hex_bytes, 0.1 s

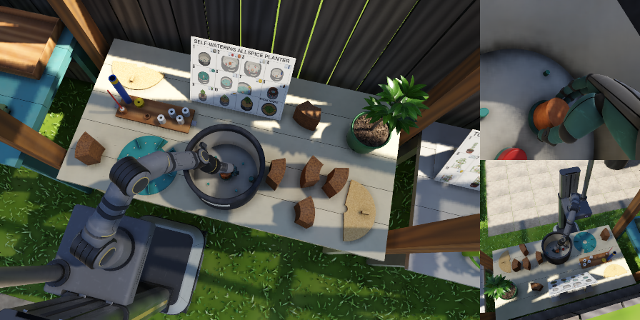R -62 1345 345, -8 100 0, 99 8 -7, 51, tips 12 7 105, 18 71 106, 3 71 105. Base. Camera 1395, 0 96 28, 100 0 0

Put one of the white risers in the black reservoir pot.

8007FD7E980080080054E7FF80D801800800800800800800800800800
